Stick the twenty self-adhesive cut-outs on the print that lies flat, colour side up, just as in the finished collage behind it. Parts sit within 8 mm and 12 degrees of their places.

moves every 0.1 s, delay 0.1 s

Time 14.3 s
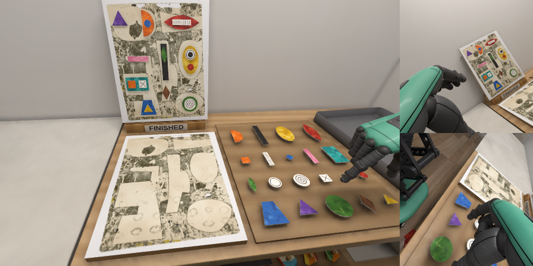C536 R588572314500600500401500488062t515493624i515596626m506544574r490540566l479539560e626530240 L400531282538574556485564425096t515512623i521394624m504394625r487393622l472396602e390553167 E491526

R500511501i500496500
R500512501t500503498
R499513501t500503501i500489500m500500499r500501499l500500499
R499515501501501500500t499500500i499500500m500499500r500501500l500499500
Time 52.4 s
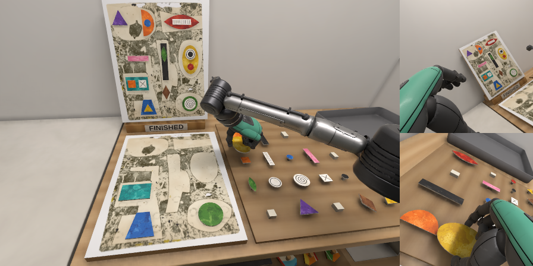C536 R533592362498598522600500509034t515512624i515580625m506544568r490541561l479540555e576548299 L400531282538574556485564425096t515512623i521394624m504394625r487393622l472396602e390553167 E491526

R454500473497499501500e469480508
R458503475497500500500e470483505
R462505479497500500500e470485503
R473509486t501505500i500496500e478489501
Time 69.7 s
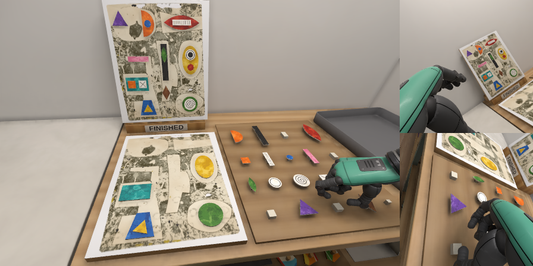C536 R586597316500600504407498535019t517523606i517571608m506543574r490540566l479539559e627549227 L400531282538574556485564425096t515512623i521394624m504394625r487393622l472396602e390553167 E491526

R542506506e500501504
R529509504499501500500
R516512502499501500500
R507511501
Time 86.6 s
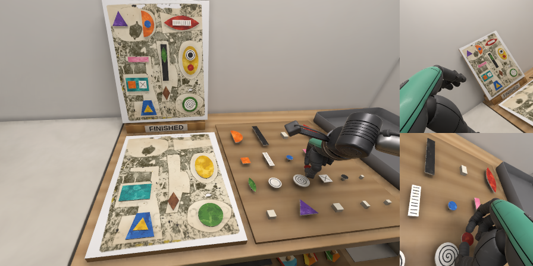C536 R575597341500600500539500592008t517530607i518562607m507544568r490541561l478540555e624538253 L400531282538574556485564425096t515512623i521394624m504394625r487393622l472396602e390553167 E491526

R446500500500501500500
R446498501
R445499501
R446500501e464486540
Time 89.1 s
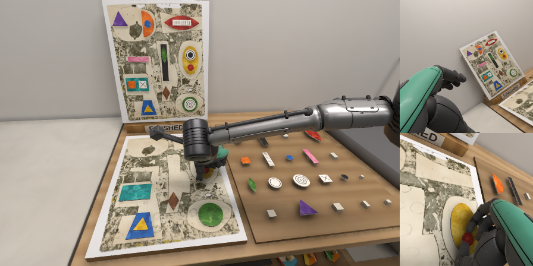C536 R506603342499600500539501592008t517530607i518562607m507544568r490541561l478540555e576528299 L400531282538574556485564425096t515512623i521394624m504394625r487393622l472396602e390553167 E491526

R500499500t500500501i500499500
Rt500499500i500501500
R500498500t500498500i500502500
R502493501500502500500t500497500i500503500
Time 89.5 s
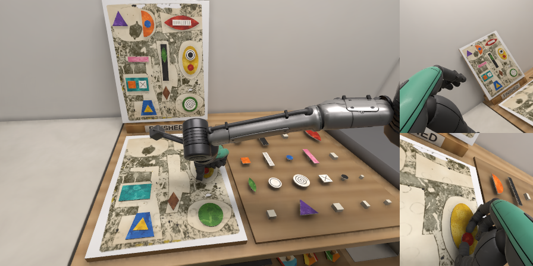C536 R506602342499600500539501592008t517530607i518562608m507544568r490541561l478540555e576528299 L400531282538574556485564425096t515512623i521394624m504394625r487393622l472396602e390553167 E491526

R505487504500504500500t500496500i500503500
R515486513500509500500i500503500
R525490522500515500500t500499500
R532495527500518500500i499502500m500500501r500500501l500500501
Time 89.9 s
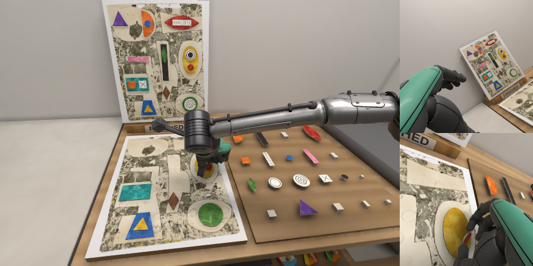C536 R508598344499600500545501589014t517525607i518565608m507544568r490541561l478540555e577526299 L400531282538574556485564425096t515512623i521394624m504394625r487393622l472396602e390553167 E491526

R533499529500519500500m500500503r500500502l500500502e503500499
R534499530500519499500m500500504r500499503l501499503
R534499530500519499500i500501500m500500504r500499503
R534500529500519500500r500500502
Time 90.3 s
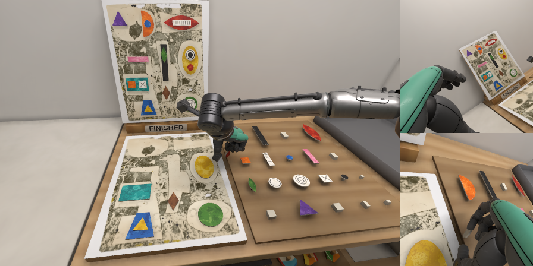C536 R522597356499600500567501574015t517525607i517567608m507543571r490541563l478540557e578527298 L400531282538574556485564425096t515512623i521394624m504394625r487393622l472396602e390553167 E491526

R534499529500519500500m500500502r500500502l500500501
R534499529501519499500l500500501
R534500530501519499500e489504504
R533500530500519500500
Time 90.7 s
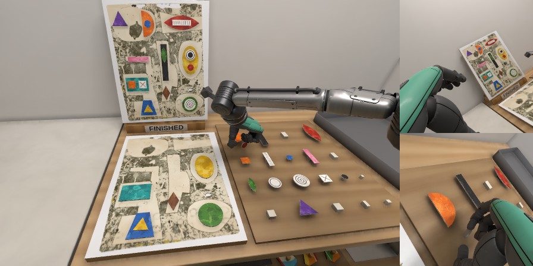C536 R537597369499600500585501552015t517525607i517568608m506543574r490540566l479539559e577530299 L400531282538574556485564425096t515512623i521394624m504394625r487393622l472396602e390553167 E491526

R533500530500519500500
R532503528501519499500
R530506526501517499500
R522510519501513500500
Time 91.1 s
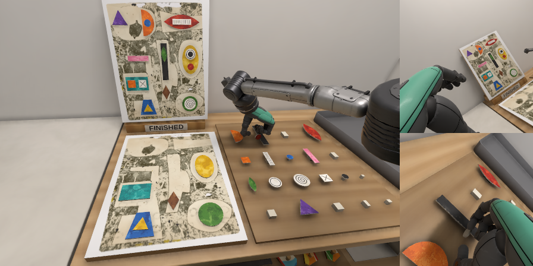C536 R551597381498600500596502526015t517525607i517568607m506543574r490540566l479539559e569534301 L400531282538574556485564425096t515512623i521394624m504394625r487393622l472396602e390553167 E491526

R513512511501509500500
R505510505501505499500
R501506502
R500502500
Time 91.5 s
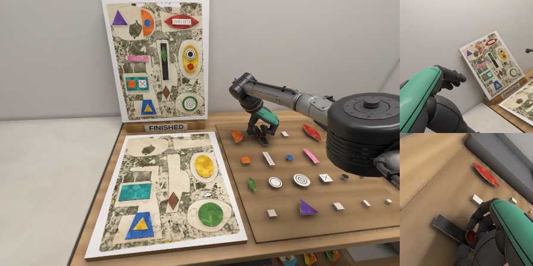C536 R557602386498600500599501512015t517525607i517568608m506543574r490540566l479539559e560540303 L400531282538574556485564425096t515512623i521394624m504394625r487393622l472396602e390553167 E491526

hold
hold
R500500500
Rt500503499i500497500
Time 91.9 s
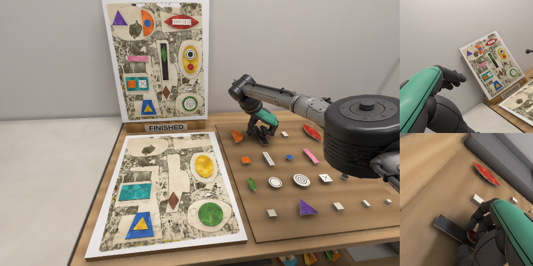C536 R557603387499600500599501512015t517525607i517568608m506543574r490540566l479539559e560541303 L400531282538574556485564425096t515512623i521394624m504394625r487393622l472396602e390553167 E491526

Rt500505499i500495500
R500500499i500501500
Rt500503500i500502500
hold
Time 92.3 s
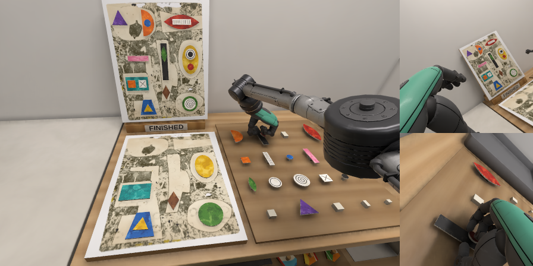C536 R558603387499600501599501512010t518529606i517565608m507543574r490540566l479539559e560541303 L400531282538574556485564425096t515512623i521394624m504394625r487393622l472396602e390553167 E491526

R501500500t500502500
Rt500502500
Rt500498500i500499500
Rt500500499i500497499m500500498r500500498l500500499
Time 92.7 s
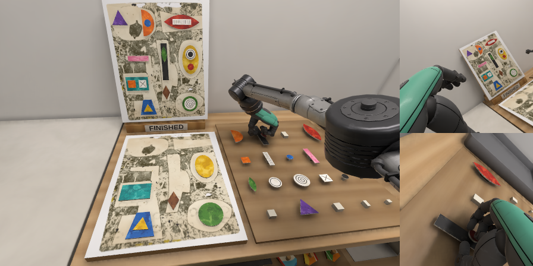C536 R558603387499600501599501512010t517531606i517568608m507543574r490540566l479539559e560540303 L400531282538574556485564425096t515512623i521394624m504394625r487393622l472396602e390553167 E491526

Ri500498499m500500497r500500497l500500497
Ri500498499m500500497
Ri500499500m500500497r500500497
Rm500500497r500501498l500501498
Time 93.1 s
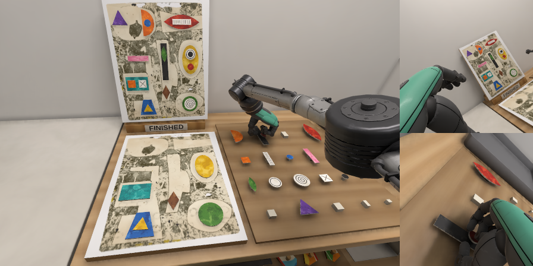C536 R558603387499600501599501512009t517530606i518565607m507543572r491540563l479539557e560540303 L400531282538574556485564425096t515512623i521394624m504394625r487393622l472396602e390553167 E491526

Rt500502500i500499500
Rr499501499
Ri500499500
R500500500
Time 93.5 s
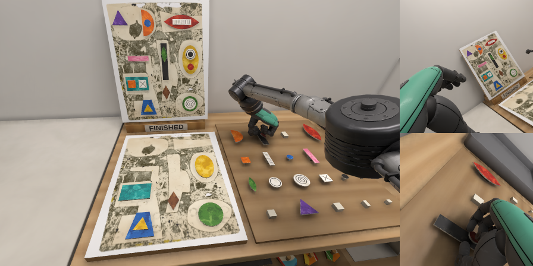C536 R558603387499600501599501512009t517531606i518565607m507543569r490541561l478540555e560541303 L400531282538574556485564425096t515512623i521394624m504394625r487393622l472396602e390553167 E491526

Ri500499500
Rt500502499
hold
hold
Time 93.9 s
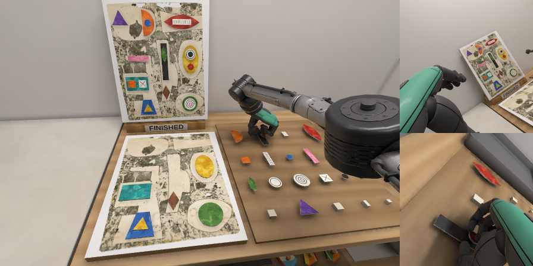C536 R558603387499600501599501512008t517531606i518564607m507543569r490541561l478540555e560541303 L400531282538574556485564425096t515512623i521394624m504394625r487393622l472396602e390553167 E491526

Ri500499500
hold
Rt501502499
hold
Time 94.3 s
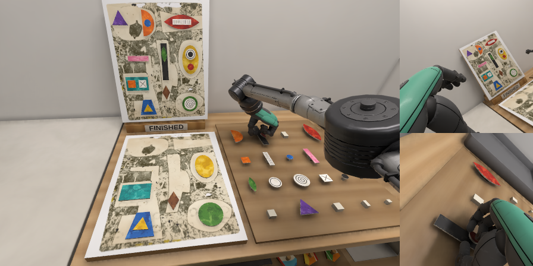C536 R558603387499600501599501512008t517531606i518564607m507543569r490541561l478540555e560541303 L400531282538574556485564425096t515512623i521394624m504394625r487393622l472396602e390553167 E491526

Rt500503499
hold
hold
hold
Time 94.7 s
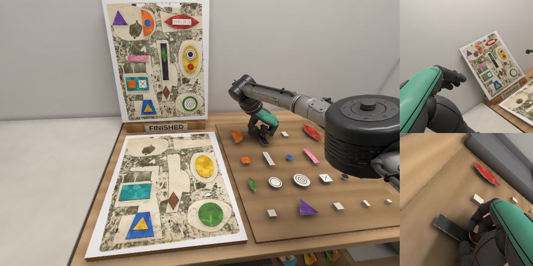C536 R558603387499600501599501512007t517531606i518564607m507543569r490541561l478540555e560541303 L400531282538574556485564425096t515512623i521394624m504394625r487393622l472396602e390553167 E491526

hold
hold
hold
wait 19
R501499500
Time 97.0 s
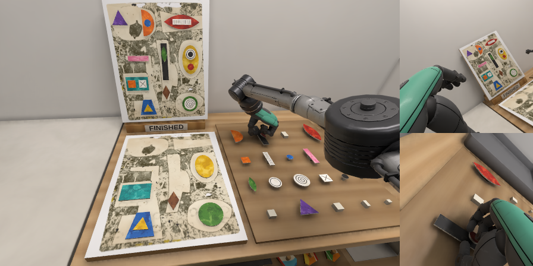C536 R558603387499600501599501512007t517531606i518564607m507543569r490541561l478540555e560541303 L400531282538574556485564425096t515512623i521394624m504394625r487393622l472396602e390553167 E491526

R500496500
R499491499t501503499
R495487497t500501500
R485487490i500498500
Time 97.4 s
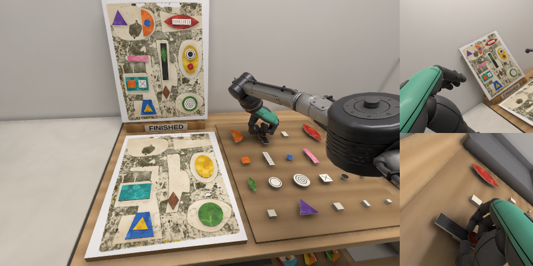C536 R557600386499600501599501512006t518532606i518564607m507543569r490541561l478540555e560540303 L400531282538574556485564425096t515512623i521394624m504394625r487393622l472396602e390553167 E491526

R473490483e505487499
R463494478e501488499
R458497475t500502499e497492500
R455500473e492496501
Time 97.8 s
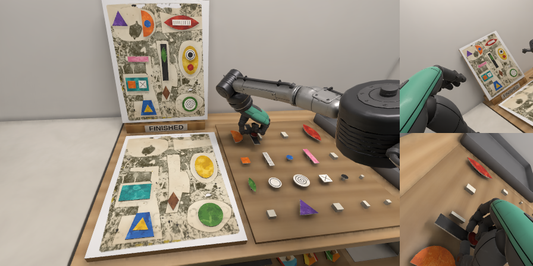C536 R545597379499600501599501512006t517532606i518563608m507543569r490541561l478540555e562535303 L400531282538574556485564425096t515512623i521394624m504394625r487393622l472396602e390553167 E491526

R455499473e489497501
R455499472499501501500e486498501
R455500472e483499501
R455500473
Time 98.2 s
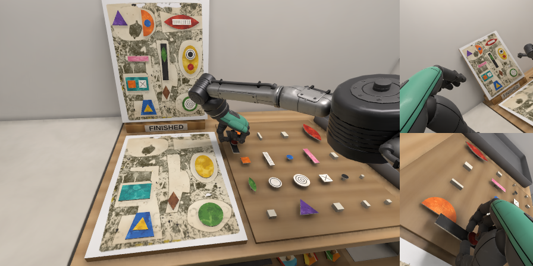C536 R526597367499600501599501511006t517532606i518563608m507543569r490541561l478540555e559533303 L400531282538574556485564425096t515512623i521394624m504394625r487393622l472396602e390553167 E491526

R455500473
R455500473
R455500473
R455500473e470501496
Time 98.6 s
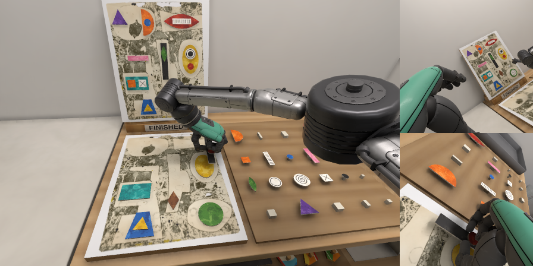C536 R507597356499600500599501511006t517532606i518563608m507543569r490541561l478540555e550534303 L400530282538574556485564425096t515512623i521394624m504394625r487393622l472396602e390553167 E491526

R456501473e468501495
R460504476
R466509479
R477512486e481516496
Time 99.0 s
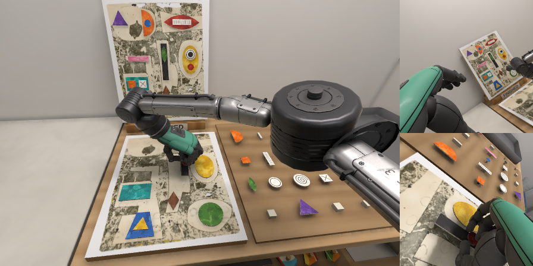C536 R489598346499600500599501511006t517532606i518563608m507543569r490541561l478540555e537535301 L400531282538574556485564425096t515512623i521394624m504394625r487393622l472396602e390553167 E491526

R488514492e489516498
R496511497e496512499
R499506500e499507499
R500502500i501498499e500504500
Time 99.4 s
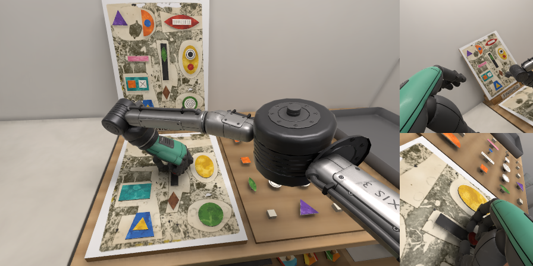C536 R484603342499600500599501511006t517532606i518563608m507543569r490541561l478540555e532541299 L400531282538574556485564425096t515512623i521394624m504394625r487393622l472396602e390553167 E491526

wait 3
Rt500501500i500499500
R500499500t501500500i499500500
Rt500499500i500501500
R500498500t500498500i500502500
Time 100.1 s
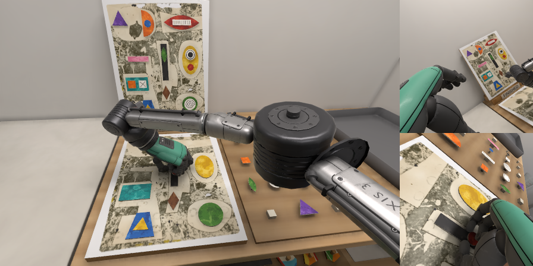C536 R484603343499600500599501511006t518532606i518563607m507543569r490541561l478540555e532542300 L400531282538574556485564425096t515512623i521394624m504394625r487393622l472396602e390553167 E491526

R501492500t499496500i500503500m500500501r500500501
R505486499m500500503r500500502l500500502
R517485496m500500504l501499503e521484506
R532488493t500499500m500500504r500500502e536474508
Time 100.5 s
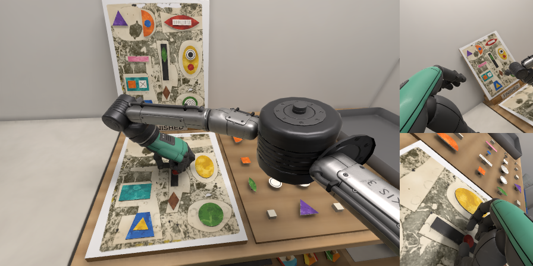C536 R485600342499600500599501511011t517529606i518566607m507543570r490541562l478540556e533541300 L400531282538574556485564425096t515512623i521394624m504394625r487393622l472396602e390553167 E491526

R544492490t500499500r500500502l501499502e545469507
R552496488r500500502l500500502e549466502
R555498488e547465497
R555499487r500499501l500500501e545469493
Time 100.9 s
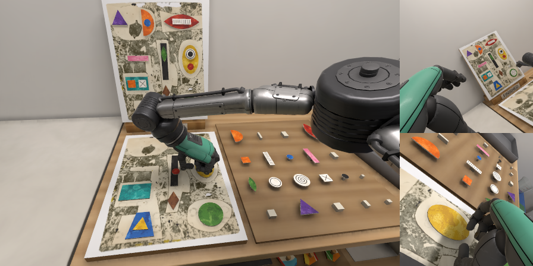C536 R504597338498600500599502511012t517527606i518566607m507543574r490541565l479539559e550529302 L400531282538574556485564425096t515512623i521394624m504394625r487393622l472396602e390553167 E491526

R555501486r500499501e547480491
R554501487
R550503489499499499500
R543506490
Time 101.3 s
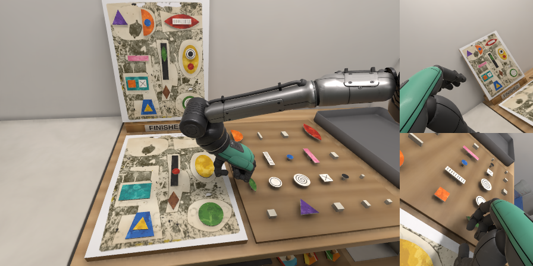C536 R526597332498600500599502511012t517527606i518566607m507543574r490540566l478539560e571519298 L400530282538574556485564425096t515512623i521394624m504394625r487393622l472396602e390553167 E491526

R529510493
R516513496
R506511498
R502507499
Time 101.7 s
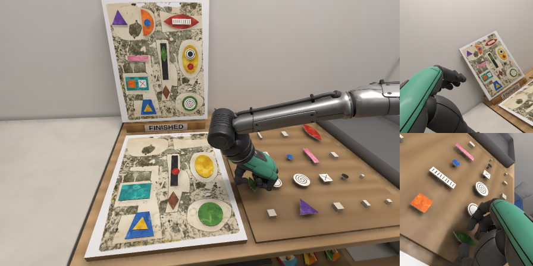C536 R537601330499600500599501512012t517527606i518566607m507543574r490540566l478539560e582520295 L400530282538574556485564425096t515512623i521394624m504394625r487393622l472396602e390553167 E491526

hold
hold
hold
Rt500505500i500495500
hold
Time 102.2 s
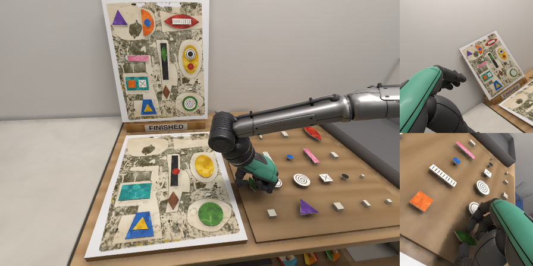C536 R537602329499600500599501512012t517527606i518566607m507543574r490540566l478539560e582521295 L400530282538574556485564425096t515512623i521394624m504394625r487393622l472396602e390553167 E491526

Ri500495500
Ri500495500
Rt500497500i500495500
Ri500498500
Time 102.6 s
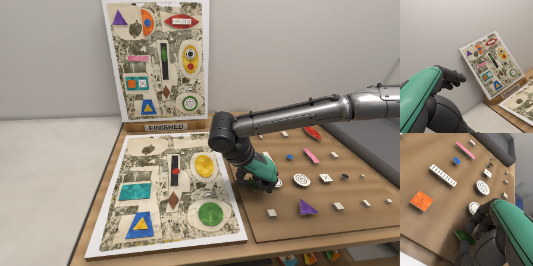C536 R537602329499600500599501512005t517532606i518560608m507543574r490540566l478539560e582521295 L400530282538574556485564425096t515512623i521394624m504394625r487393622l472396602e390553167 E491526

Rt500500499i500498499r500500499l500500499
Rm500500497r500500497l501500498
Rt500503499l501500497
Ri500498499m500500497r500500497
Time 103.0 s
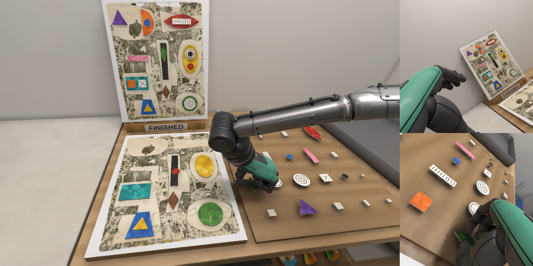C536 R537602329499600500599501512005t517531606i518559608m507543572r490540564l479539558e582521295 L400530282538574556485564425096t515512623i521394624m504394625r487393622l472396602e390553167 E491526

R500500500m500500497r500501498l500501498
Rr500501498
R500499500l500501499
R500498500
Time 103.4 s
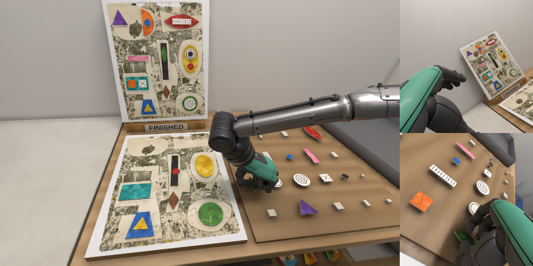C536 R537602330499600500599501512005t517532606i518560608m507543569r490541562l479540556e582521295 L400530282538574556485564425096t515512623i521394624m504394625r487393622l472396602e390553167 E491526

R499494501e499494499
R497489501
R487487504
R473489509
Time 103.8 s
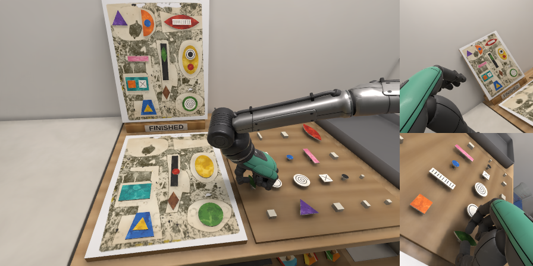C536 R536599330499600500599501512005t517532606i518560608m507543569r490541561l478540555e582519295 L400531282538574556485564425096t515512623i521394624m504394625r487393622l472396602e390553167 E491526

R460493514
R452497517
R448499518e449505510
R447500517
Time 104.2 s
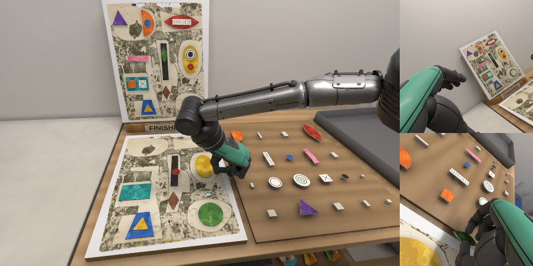C536 R519597336500600499599501512005t517532606i518560608m507543569r490541561l478540555e568520299 L400531282538574556485564425096t515512623i521394624m504394625r487393622l472396602e390553167 E491526

R447499517501501501500
R448501517
R450502518
R454504517e449525492
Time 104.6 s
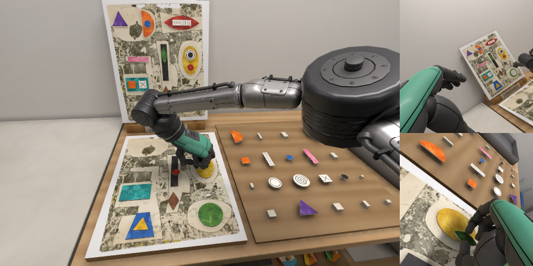C536 R497597344499600499599501511005t517532606i518560608m507543569r490541561l478540555e545526301 L400531282538574556485564425096t515512623i521394624m504394625r487393622l472396602e390553167 E491526

R464508512e459529491
R478513507e474527493
R490512504e487519496
R497509502e496512499
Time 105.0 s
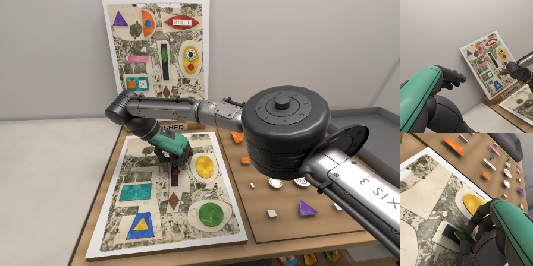C536 R484601348499600499599501511005t517532606i518560608m507543568r490541561l478540555e527536298 L400531282538574556485564425096t515512623i521394624m504394625r487393622l472396602e391553167 E491526

R500504501e500506500
hold
hold
hold
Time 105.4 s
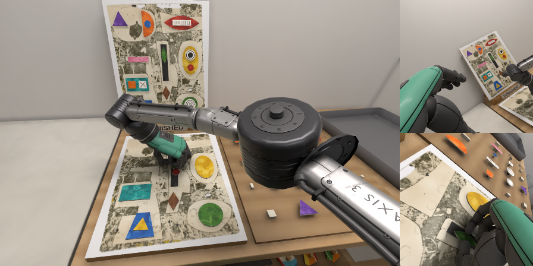C536 R483603349499600500599501511005t517532606i518560608m507543568r490541561l478540555e526540298 L400531282538574556485564425096t515512623i521394624m504394625r487393622l472396602e390553167 E491526

hold
Ri500499500
Rt501500500i500499500
Rt500499500i500501500e502504501
R501498500t500498500i500502500
R502492500t500497501i500503500e505502502
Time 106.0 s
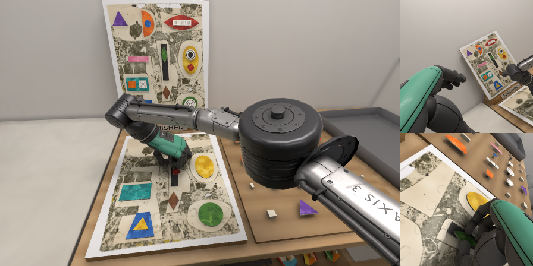C536 R483603349499600500599501511005t518531606i518559608m507543568r490541561l478540555e526540298 L400531282538574556485564425096t515512623i521394624m504394625r487393622l472396602e390553167 E491526

R507486501t499496500i499505500m500500501r500500501e510497504
R522486502t500498500i499505500m500500503r500500502l500500502
R537489504m500500504e541487512
R549494506m500500504r500500502e550484511
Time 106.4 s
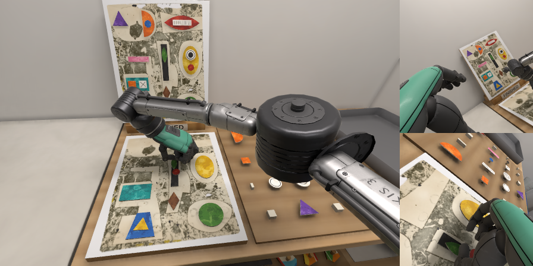C536 R487598349499600500599501511011t517527606i518565608m507543570r490541562l478540556e532540300 L400531282538574556485564425096t515512623i521394624m504394625r487393622l472396602e391553167 E491526

R555498506r500500502l500500501e552486508
R558500505r500500502l500500501e551481503
R558499505r500500502e548478498
R557498505e546484495
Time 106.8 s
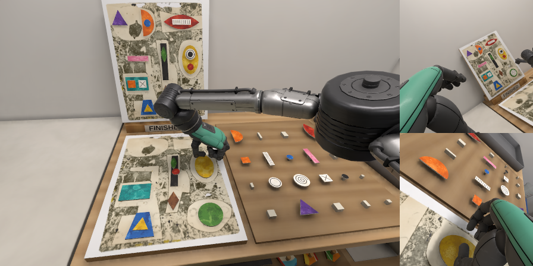C536 R512597351498600500599501511012t517528606i517566608m507543574r490541565l478540558e554532303 L400531282538574556485564425096t515512623i521394624m504394625r487393622l472396602e390553167 E491526

R557500506l501499501e545493493
R558500506e545496490
R557500506e542497488
R557499506e541498485
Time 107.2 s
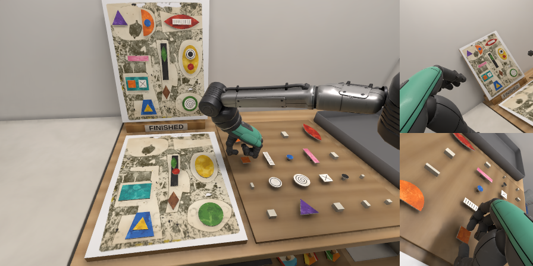C536 R534597353498600500599502511012t517528606i517566608m507543574r490541566l479540559e573528300 L400531282538574556485564425096t515512623i521394624m504394625r487393622l472396602e390553167 E491526

R557499506e538500484
R557500505e535500483
R557500505e533499481
R557500506500499499500e531504481
